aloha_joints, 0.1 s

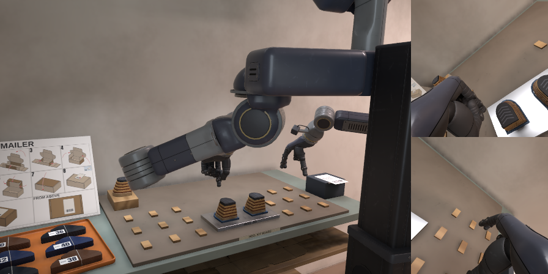R joints 45 76 -88 103 50 -68 47, 527 -127 154, 0 0 -100, 97 24 0, 96, tips 15 -12 123, 24 105 124, 6 106 126, -10 40 66, -21 40 59. L joints 58 65 -91 125 32 -94 73, 432 196 149, 0 0 -100, -97 -24 0, 0, tips 21 -44 80, 17 -48 125, 6 -43 74, -10 -40 67, -23 -39 60. Torso joints 605. Base. Camera -574 488 497, 96 -23 -18, -23 -97 1
[1.020, 1.138, -1.583, 2.184, 0.565, -1.634, 1.269, 0.00, 0.021, -0.044, 0.080, 0.017, -0.048, 0.125, 0.006, -0.043, 0.074, -0.010, -0.040, 0.067, -0.023, -0.039, 0.060, 0.789, 1.329, -1.541, 1.798, 0.880, -1.186, 0.827, 1.00, 0.015, -0.012, 0.123, 0.024, 0.105, 0.124, 0.006, 0.106, 0.126, -0.010, 0.040, 0.066, -0.021, 0.040, 0.059, 0.605, 0.000, 0.000, 0.000]

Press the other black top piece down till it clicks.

[1.249, 1.159, -1.597, 2.211, 0.626, -1.517, 1.121, 0.00, 0.022, -0.045, 0.081, 0.017, -0.048, 0.125, 0.006, -0.043, 0.074, -0.010, -0.040, 0.066, -0.023, -0.039, 0.060, 0.788, 1.330, -1.541, 1.798, 0.880, -1.187, 0.827, 1.00, 0.015, -0.012, 0.123, 0.024, 0.106, 0.125, 0.006, 0.106, 0.126, -0.010, 0.040, 0.066, -0.021, 0.040, 0.060, 0.605, 0.000, 0.000, 0.000]
